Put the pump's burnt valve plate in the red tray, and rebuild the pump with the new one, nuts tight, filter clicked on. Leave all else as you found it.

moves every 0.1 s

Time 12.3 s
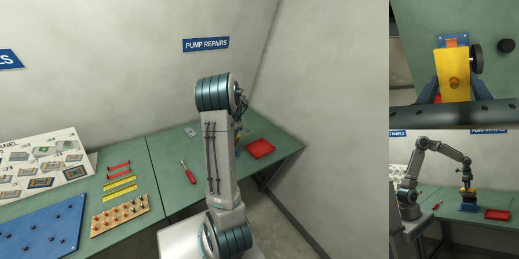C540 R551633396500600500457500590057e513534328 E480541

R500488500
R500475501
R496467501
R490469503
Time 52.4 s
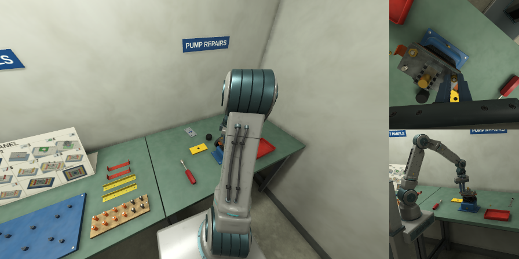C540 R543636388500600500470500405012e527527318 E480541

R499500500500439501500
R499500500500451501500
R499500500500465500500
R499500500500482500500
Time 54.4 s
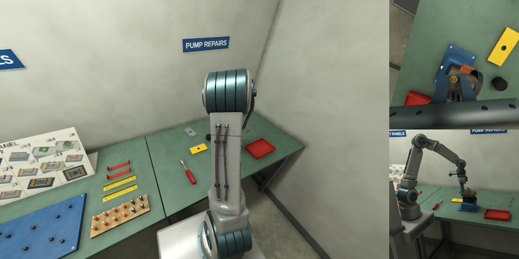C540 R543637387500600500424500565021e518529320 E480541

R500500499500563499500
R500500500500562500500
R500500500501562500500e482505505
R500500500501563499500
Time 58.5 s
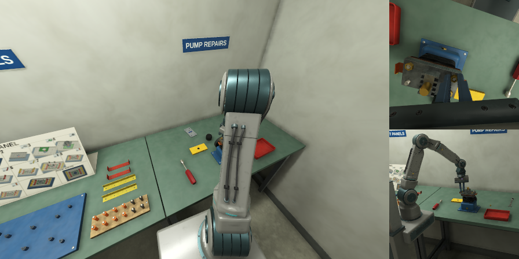C540 R543636388500600501441501420012e525527318 E480541

R499501500499437500500
R499501500499438500500
R499501500499439501500
R499501500499452501500
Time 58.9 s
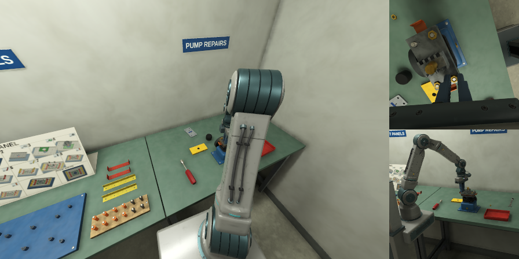C540 R543636388501600500521500402012e530527317 E480541

R499501500500475501500
R499501500500493500510
R499501500500499500509
hold
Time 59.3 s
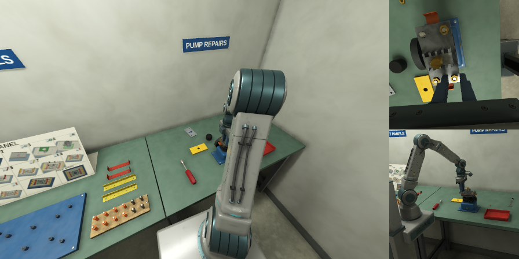C540 R543636387501600500534500406021e531527317 E480541

hold
R500500499500514500500
R500500500500537500500
R500500500500555500500e488500502
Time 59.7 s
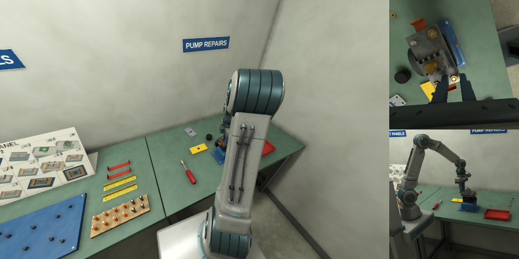C540 R543636387500600500503500400021e530527317 E480541

R500500500500562500500
R500500500500563500500
R500500500501563499500
R500500500501563499500
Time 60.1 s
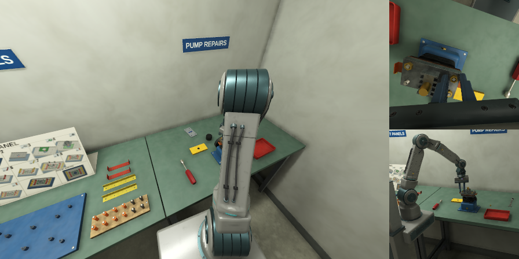C540 R543637387500600500425501434021e525527318 E480541

R499500500500563500500
R500499500500563500500
R501500501500563500500
R500500500500563499500
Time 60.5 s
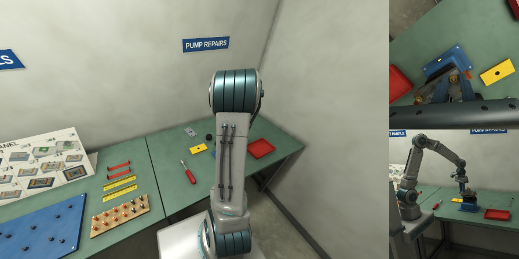C540 R543636388500600500401500515021e521528319 E480541

R500500500500563499500
R500500500501563500500
R501500500501563500500
R501500500500562500500
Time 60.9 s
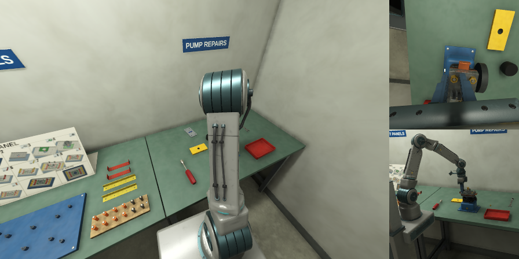C540 R543636388500600500449500586021e516529320 E480541

R500500500500562499500e481505505
R499500500500563499500
R499500500501563499500
R500500500501563500500
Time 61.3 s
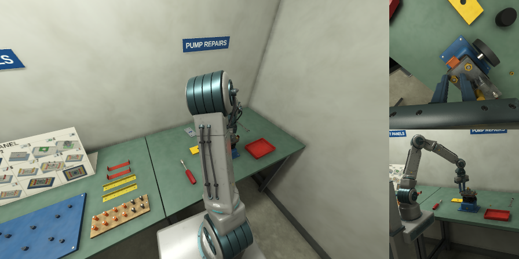C540 R543636388500600500533500594021e508531322 E480541

R501500499501563500500
R500500500500563500500
R500500500500563499500
R500500500500562499500
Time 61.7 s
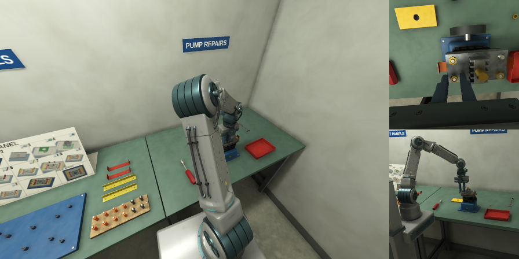C540 R543636388500600500594500535021e500534325 E480541

R500500500501561499500
R500500500501548500500
R500500500500525500500
hold
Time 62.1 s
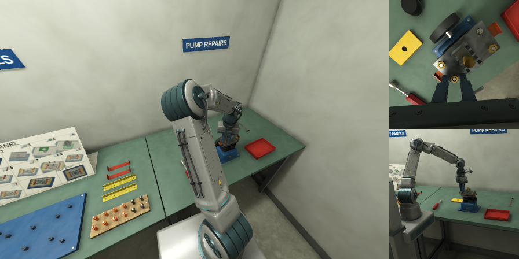C540 R543636388500600500598500482021e493538327 E480541

hold
hold
R500500500500500500479
hold
hold
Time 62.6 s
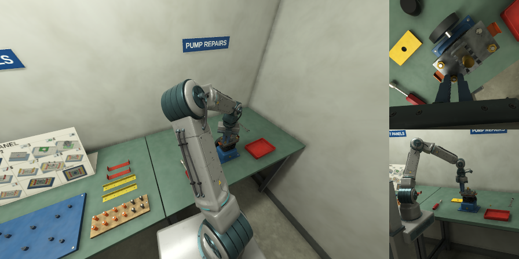C540 R543636388500600500598500482012e493538328 E480541

hold
R500500500500496500500
R500500500500475500500
R500500500500453500500
R500500500499440501500
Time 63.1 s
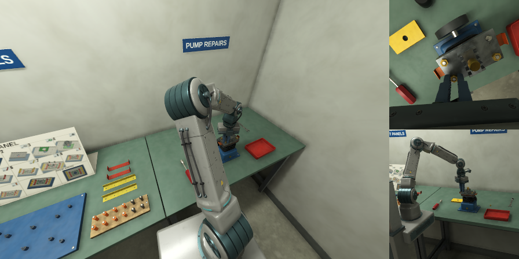C540 R543636388500600500599500513012e497536326 E480541

R500500500499437501500
R500500500499437501500
R499500500500437501500
R499500500500438501500
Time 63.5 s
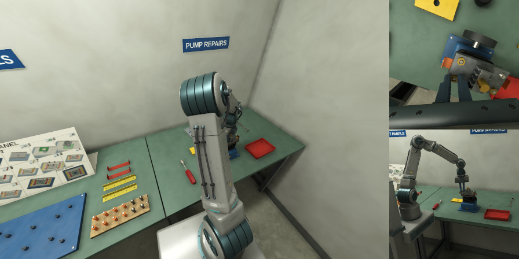C540 R543636388501600500553500585012e506532323 E480541

R499500500499437501500e516494496
R499500500499437501500
R499501500499437501500
R499501500499437501500
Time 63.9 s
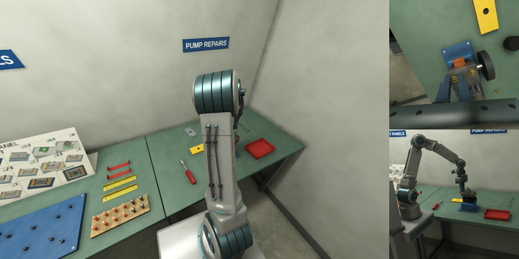C540 R543636388501600500469500595012e513529321 E480541

R499501500499437501500
R499501500499437501500
R499501500499438501500
R499501500499438500500
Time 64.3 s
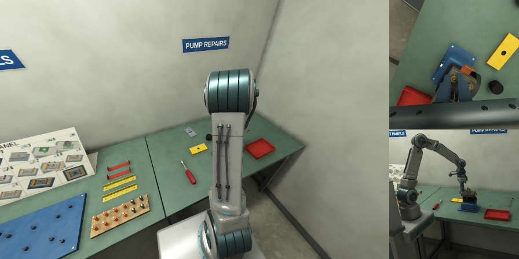C540 R543636388500600500407500537012e519528319 E480541

R499501500499437500500
R499501500499437501500
R499501500499437501500
R499501500499437501500
